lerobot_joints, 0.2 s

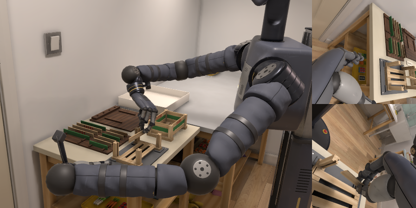R joints 66 28 -70 89 110 -82 -100, 459 -16 113, 12 31 -94, -87 50 6, 0, tips 15 39 124, 24 53 126, 6 54 125, -10 42 57, -22 41 51. L joints 46 39 -27 51 106 -91 15, 567 279 112, -50 -83 -26, -81 33 49, 96, tips 15 12 123, 21 -106 124, 4 -106 125, -13 -107 122, -28 -104 102. Torso joints 635. Camera 314 1068 609, 9 -94 -34, -99 -11 4
{"right_j1.pos": 65.5, "right_j2.pos": 28.0, "right_j3.pos": -70.4, "right_j4.pos": 89.2, "right_j5.pos": 110.0, "right_j6.pos": -82.4, "right_j7.pos": -100.3, "right_grip.pos": 0, "right_thumb_x.pos": 15.2, "right_thumb_y.pos": 38.7, "right_thumb_z.pos": 124.3, "right_index_x.pos": 24.2, "right_index_y.pos": 52.9, "right_index_z.pos": 125.5, "right_middle_x.pos": 6.0, "right_middle_y.pos": 54.3, "right_middle_z.pos": 125.1, "right_ring_x.pos": -10.3, "right_ring_y.pos": 41.6, "right_ring_z.pos": 56.8, "right_little_x.pos": -21.6, "right_little_y.pos": 40.9, "right_little_z.pos": 51.5, "left_j1.pos": 45.6, "left_j2.pos": 39.5, "left_j3.pos": -26.9, "left_j4.pos": 51.0, "left_j5.pos": 106.1, "left_j6.pos": -91.3, "left_j7.pos": 14.9, "left_grip.pos": 100, "left_thumb_x.pos": 15.1, "left_thumb_y.pos": 12.0, "left_thumb_z.pos": 123.1, "left_index_x.pos": 21.1, "left_index_y.pos": -105.7, "left_index_z.pos": 124.2, "left_middle_x.pos": 4.0, "left_middle_y.pos": -106.2, "left_middle_z.pos": 125.3, "left_ring_x.pos": -12.5, "left_ring_y.pos": -106.9, "left_ring_z.pos": 121.5, "left_little_x.pos": -28.1, "left_little_y.pos": -104.4, "left_little_z.pos": 102.2, "t1.pos": 634.6}

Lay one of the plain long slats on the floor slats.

{"right_j1.pos": 64.4, "right_j2.pos": 26.7, "right_j3.pos": -71.3, "right_j4.pos": 91.1, "right_j5.pos": 110.4, "right_j6.pos": -85.2, "right_j7.pos": -103.7, "right_grip.pos": 0, "right_thumb_x.pos": 16.4, "right_thumb_y.pos": 47.6, "right_thumb_z.pos": 121.6, "right_index_x.pos": 22.9, "right_index_y.pos": 47.9, "right_index_z.pos": 123.7, "right_middle_x.pos": 6.1, "right_middle_y.pos": 50.7, "right_middle_z.pos": 123.6, "right_ring_x.pos": -10.6, "right_ring_y.pos": 41.9, "right_ring_z.pos": 56.6, "right_little_x.pos": -21.4, "right_little_y.pos": 41.4, "right_little_z.pos": 50.9, "left_j1.pos": 45.6, "left_j2.pos": 39.5, "left_j3.pos": -26.9, "left_j4.pos": 51.0, "left_j5.pos": 106.0, "left_j6.pos": -91.2, "left_j7.pos": 14.9, "left_grip.pos": 100, "left_thumb_x.pos": 15.1, "left_thumb_y.pos": 12.0, "left_thumb_z.pos": 123.1, "left_index_x.pos": 21.1, "left_index_y.pos": -105.7, "left_index_z.pos": 124.2, "left_middle_x.pos": 4.0, "left_middle_y.pos": -106.2, "left_middle_z.pos": 125.3, "left_ring_x.pos": -12.5, "left_ring_y.pos": -106.9, "left_ring_z.pos": 121.5, "left_little_x.pos": -28.1, "left_little_y.pos": -104.4, "left_little_z.pos": 102.2, "t1.pos": 634.6}
